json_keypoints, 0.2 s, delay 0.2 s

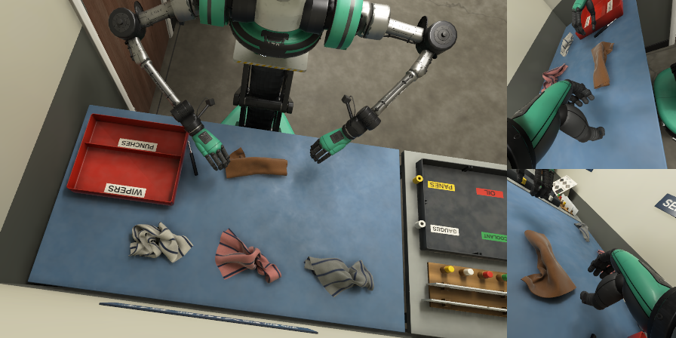R 438 -128 920, 26 32 -91, 57 71 41, 42, tips 15 19 124, 21 76 125, 4 75 125, -13 76 121, -28 78 109. L 347 241 937, 1 0 -100, -50 87 0, 60, tips 15 -9 125, 21 -84 126, 4 -84 126, -13 -85 122, -28 -87 109. Base. Camera 909 -25 2083, -36 2 -93, -13 99 7
{"right": {"points": [406.9, -165.8, 1029.7, 420.2, -149.5, 907.6, 455.8, -105.7, 933.0], "thumb": [15.0, 18.6, 124.2], "index": [20.9, 75.7, 124.9], "middle": [3.7, 75.3, 125.1], "ring": [-12.7, 76.1, 121.5], "little": [-27.6, 77.7, 109.1]}, "left": {"points": [345.8, 241.0, 1056.8, 327.0, 275.9, 936.7, 366.9, 206.9, 936.9], "thumb": [15.1, -9.5, 124.6], "index": [21.2, -84.1, 125.6], "middle": [4.0, -84.2, 125.6], "ring": [-12.7, -84.9, 121.9], "little": [-27.5, -87.0, 109.1]}, "base": [0.0, 0.0, 0.000]}

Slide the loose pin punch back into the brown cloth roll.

{"right": {"points": [425.8, -204.0, 1017.3, 435.9, -186.0, 895.1, 463.6, -136.6, 920.4], "thumb": [15.2, 19.0, 124.2], "middle": [3.7, 74.8, 125.0], "little": [-27.5, 78.0, 109.1]}, "left": {"points": [345.7, 241.2, 1056.8, 327.0, 276.1, 936.7, 366.9, 207.1, 936.9], "thumb": [15.4, -9.9, 124.6], "index": [21.2, -84.3, 125.6], "middle": [4.0, -84.4, 125.6], "ring": [-12.0, -84.9, 121.9], "little": [-27.4, -87.0, 109.1]}}
